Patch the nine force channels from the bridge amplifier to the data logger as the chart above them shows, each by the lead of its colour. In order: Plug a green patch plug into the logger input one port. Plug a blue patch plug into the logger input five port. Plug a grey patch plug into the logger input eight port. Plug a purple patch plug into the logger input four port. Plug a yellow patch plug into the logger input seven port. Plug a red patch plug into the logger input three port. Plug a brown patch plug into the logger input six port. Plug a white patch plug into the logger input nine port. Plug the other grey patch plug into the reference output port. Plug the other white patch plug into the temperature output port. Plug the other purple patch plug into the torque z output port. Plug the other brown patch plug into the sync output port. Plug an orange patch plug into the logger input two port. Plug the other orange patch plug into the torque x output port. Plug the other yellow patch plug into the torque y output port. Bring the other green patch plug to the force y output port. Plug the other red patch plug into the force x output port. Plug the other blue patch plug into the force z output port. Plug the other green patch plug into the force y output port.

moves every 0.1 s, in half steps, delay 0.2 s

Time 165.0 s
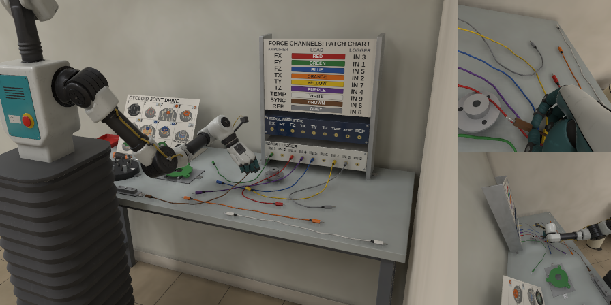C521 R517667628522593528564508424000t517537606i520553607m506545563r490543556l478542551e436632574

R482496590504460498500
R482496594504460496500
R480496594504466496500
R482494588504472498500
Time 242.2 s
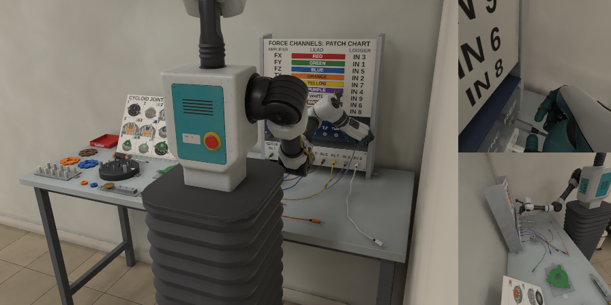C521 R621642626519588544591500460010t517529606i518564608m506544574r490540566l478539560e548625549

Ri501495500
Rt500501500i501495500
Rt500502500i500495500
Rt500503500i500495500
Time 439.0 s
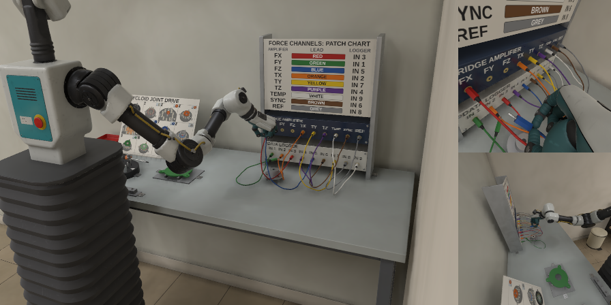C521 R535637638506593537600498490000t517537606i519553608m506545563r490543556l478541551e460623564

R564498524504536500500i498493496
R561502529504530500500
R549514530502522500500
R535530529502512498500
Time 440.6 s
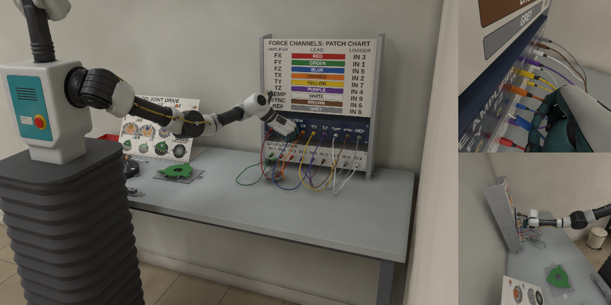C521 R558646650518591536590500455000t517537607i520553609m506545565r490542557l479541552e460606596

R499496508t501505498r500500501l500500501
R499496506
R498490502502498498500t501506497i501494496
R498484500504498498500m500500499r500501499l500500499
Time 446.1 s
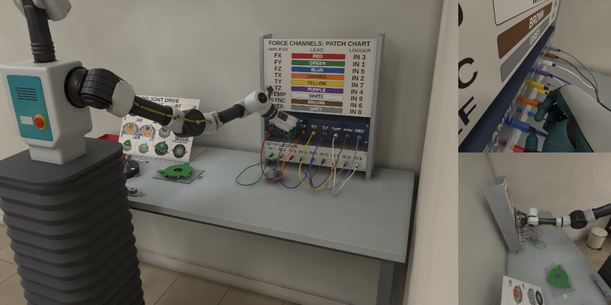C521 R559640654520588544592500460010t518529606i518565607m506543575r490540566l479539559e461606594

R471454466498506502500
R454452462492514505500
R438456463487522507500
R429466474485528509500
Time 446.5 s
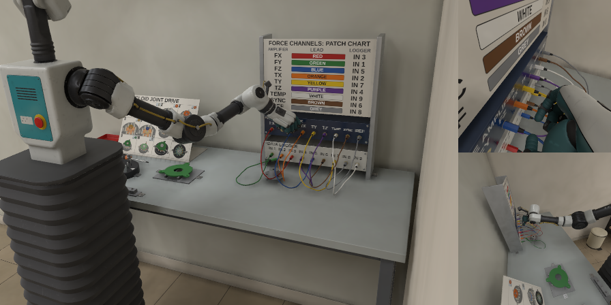C521 R556633649520588543590500457010t518529606i518565607m506543575r490540566l479539559e461611589

R426480485483532512500
R427488489483530512500
R427490489485526509500
R436492486491518507500
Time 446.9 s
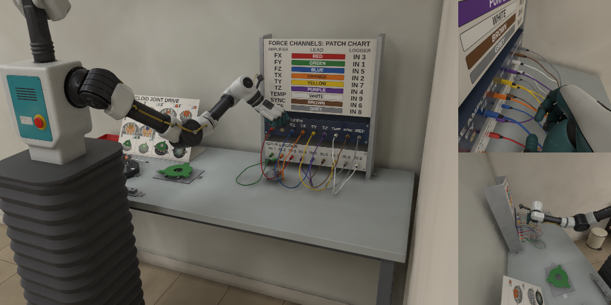C521 R544628644522592532582500443010t518529606i518565607m506543575r490540566l479539559e458613591

R450494484
R471496489498502502500
hold
hold
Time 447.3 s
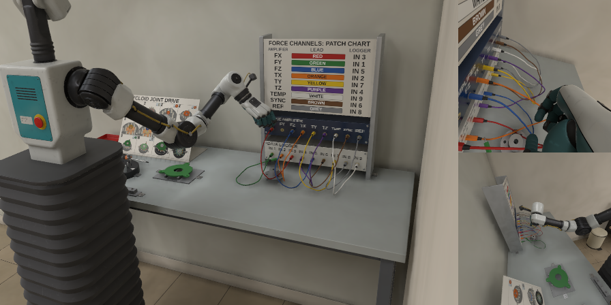C521 R532627641521595523574500433010t518529606i518565607m506543575r490540566l479539559e453617593

hold
hold
hold
B500501500
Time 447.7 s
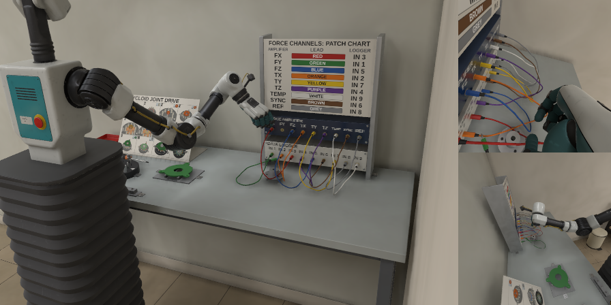C521 R531627640520595522574500433010t518529606i518565607m506543575r490540566l479539559e453617593

B500509500
B501523501
B501533502
B501533502
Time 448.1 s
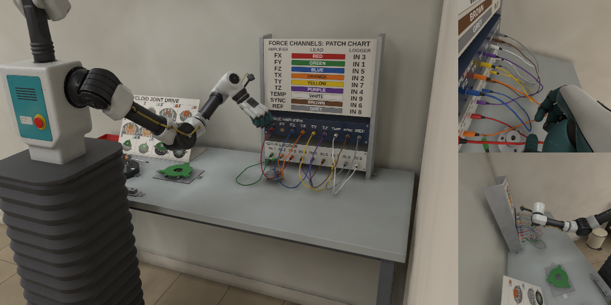C521 R531628641520595523574500433010t518529606i518565607m506543575r490540566l479539559e451617594

B500521501
hold
hold
hold
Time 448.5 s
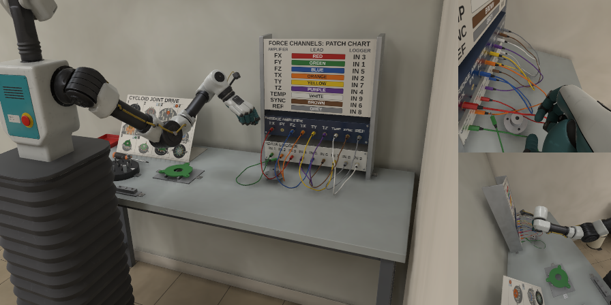C521 R516626649521595522575499434010t518529606i518565607m506543575r490540566l479539559e440617600

hold
hold
hold
hold
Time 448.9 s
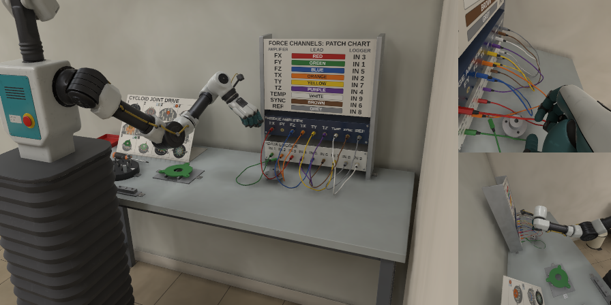C521 R521628646520595523575501433010t518529606i518565607m506543575r490540566l479539559e441616599

hold
hold
hold
R498498498
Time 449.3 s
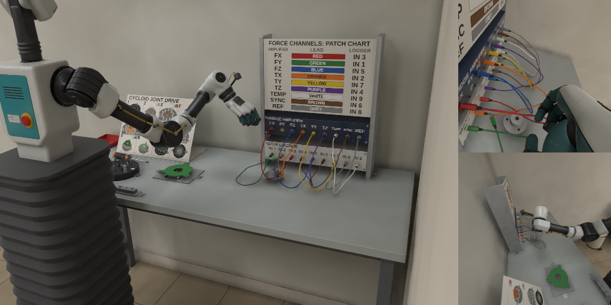C521 R518627647520595522575500433010t518529606i518565607m506543575r490540566l479539559e440617600

R492510501
R488528503500502500500
R484550505498506502500
R485566507498510502500
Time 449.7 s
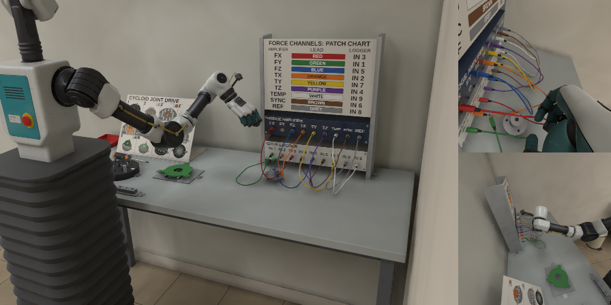C521 R519628647520595523575500433010t518529606i518565607m506543575r490540566l479539559e440617599

R483584508498510502500
R481596508498512502500
R478600506498512502500
R480600506498510502500
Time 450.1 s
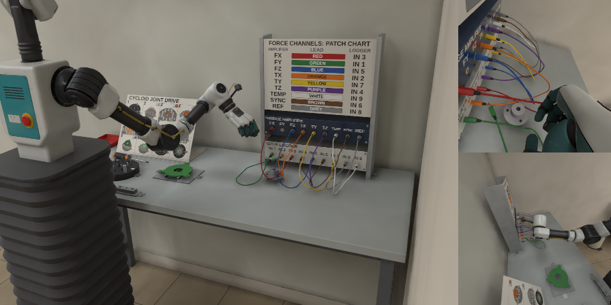C521 R516641648520596520571500430010t518529606i518565607m506543575r490540566l479539559e436620600

R482594506498508502500
R488578505
R492560503500502500500
R496544498
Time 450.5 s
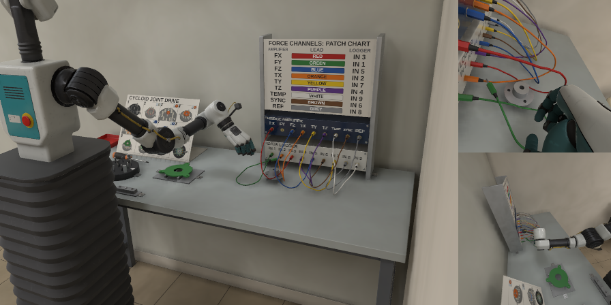C521 R513661650519597517566500425010t518529606i518565607m506543575r490540566l479539559e432622601

R496524498
hold
hold
hold
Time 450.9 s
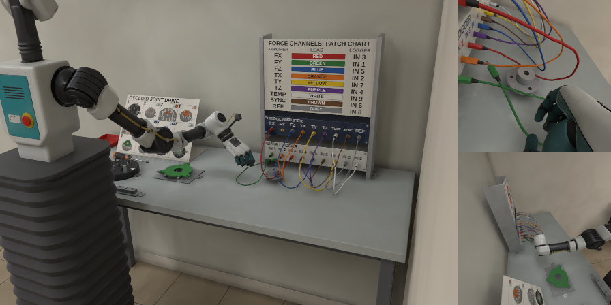C521 R513671650519597517565500424010t518529606i518565607m506543575r490540566l479539559e431622602

R496508498
R496522498498502500500
R496532498
R498530500
R496524500
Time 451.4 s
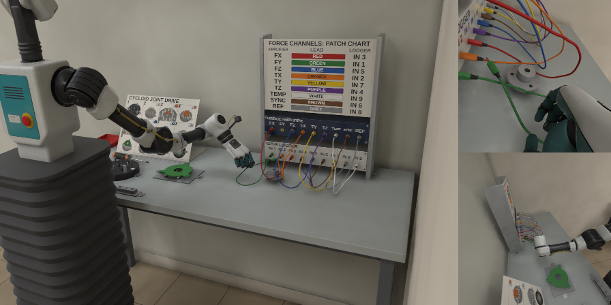C521 R512674650519597517565500424010t518529606i518565607m506543575r490540566l479539559e430622603

R496514500
R498506498
hold
R498496498
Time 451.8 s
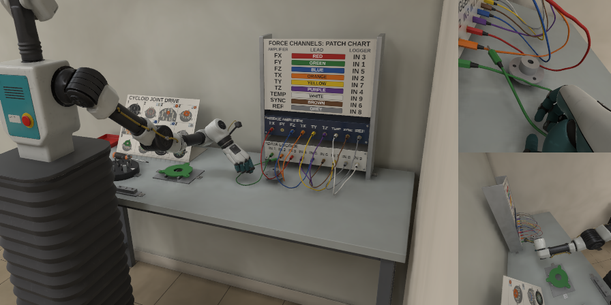C521 R512680650519597516565500424010t518529606i518565607m506543575r490540566l479539559e430621605

hold
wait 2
Rt500505500i501495500
hold
Ri500495500
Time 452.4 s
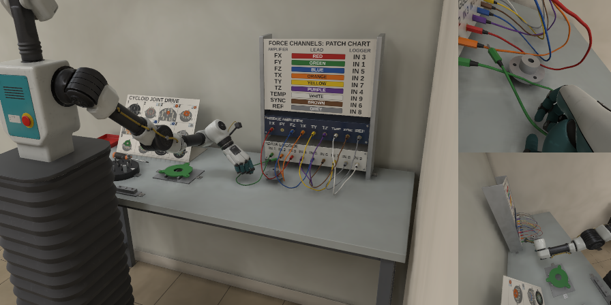C521 R512680650519597516565500424010t518529606i518565607m506543575r490540566l479539559e430621605

Ri500495500
Rt500501500i500495500
Rt500502500i501495500
Rt500503500i501495500
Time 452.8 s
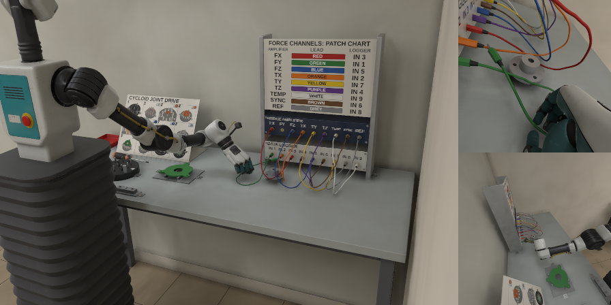C521 R512680650519597516565500424001t518534606i518557608m507543575r490540566l479539559e430621605

Rt500503500i501495500
Rt500503500i500497500
Rt500503500i500498500
Rt499504500i500496499
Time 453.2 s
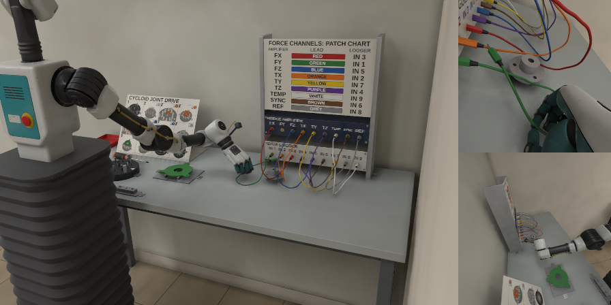C521 R512680650519597516565500424000t518537606i519551608m507543575r490540566l479539559e430621605

Rt500505500
hold
Rt501503497i501496497m500500499
Rt501507496i502493495m500500497r500500498l500500498
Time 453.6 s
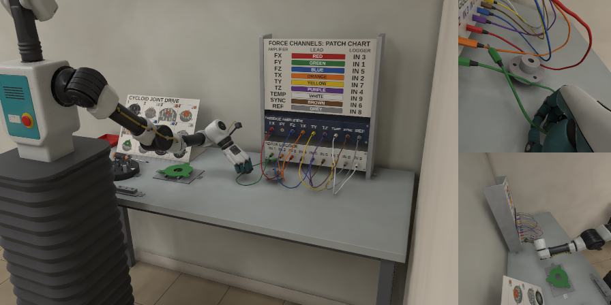C521 R512680650519597516565500424000t517539608i519551609m507543575r490540566l479539559e430621605

Rt501509494i502491493r500500497
Rm500500497l501500497
Ri500493496m500500497r500500497
Rm500500497r500500497l501500498
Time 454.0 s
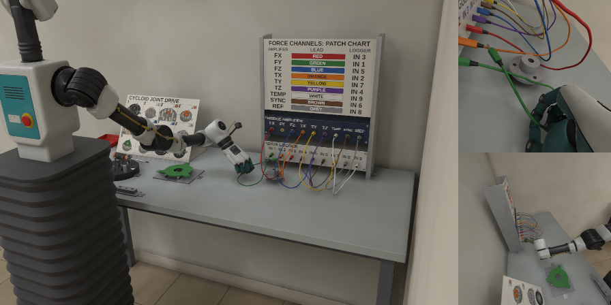C521 R512680650519597516565500424000t517541605i520549607m507543571r490540563l479539557e430621605

Rm500500497r500500497l500500498
Rm500500497r500500497l500500498
Rm500500497r500500497l500500498
R498494498500498500500m500500497l500501498
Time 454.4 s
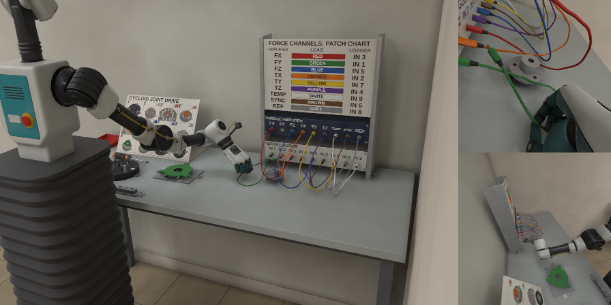C521 R512680650519597516565500424000t516541606i519550608m507543568r491540560l479540554e430621605

R496494498500494500500m500500497r499501498l500501498
R496492498500492498500m500501498
R494492501502490498500m500501498r500501499l500501499
R494490501500490500500m500501499r500502499l500501499
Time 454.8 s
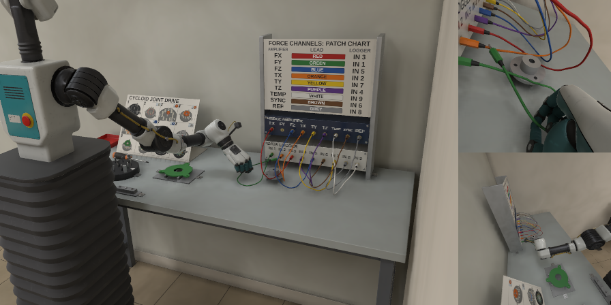C521 R512680650519597516566500425000t516541606i519550608m507544564r490540557l479540552e430621604

R494492499500490500500
R494490501500490500500
R494492499500488500500r500501499
R494488501500486500500
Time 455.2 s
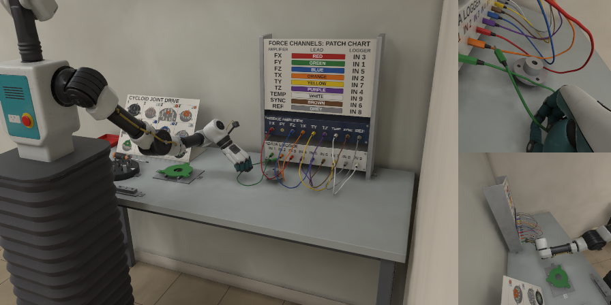C521 R511679650518597518571500430000t516541606i519550608m507545563r490542556l478542551e429624601

R492488501500482500500
R490488501500478500500
R488486501500476500500
R486486499500472500500
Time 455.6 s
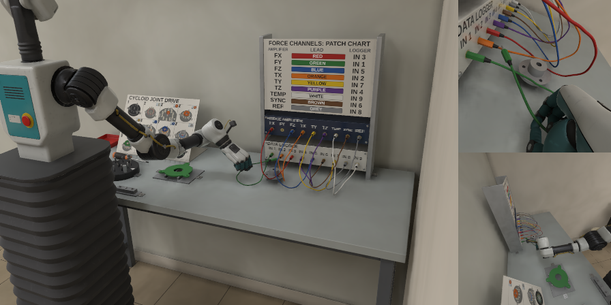C521 R510677651516597520578500438000t516541606i519550608m507545563r490543556l478542551e428627598

R486484499502470500500
R486486499502470500500
R486486499500470500500
R484486499500472500500
